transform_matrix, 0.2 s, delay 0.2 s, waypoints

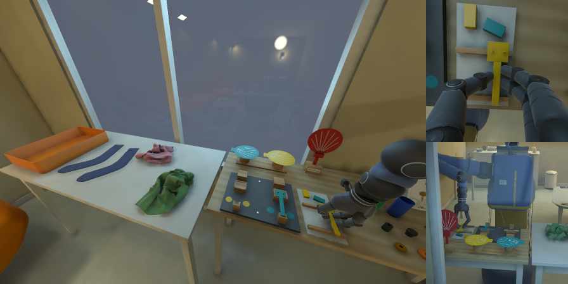R 618 -303 35, 26 0 -97, 4 -100 1, 11, tips 0 -18 176, 15 16 178, -15 16 178. Camera 140 24 579, 81 30 -50, 34 -94 -1
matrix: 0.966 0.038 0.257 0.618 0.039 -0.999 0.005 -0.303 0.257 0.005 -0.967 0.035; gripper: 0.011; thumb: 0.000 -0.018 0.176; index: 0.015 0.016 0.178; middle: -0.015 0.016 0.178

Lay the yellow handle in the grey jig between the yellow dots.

matrix: 0.966 0.039 0.257 0.617 0.039 -0.999 0.005 -0.287 0.257 0.005 -0.966 0.067; gripper: 0.000; thumb: 0.000 -0.008 0.172; index: 0.015 0.008 0.175; middle: -0.015 0.009 0.175
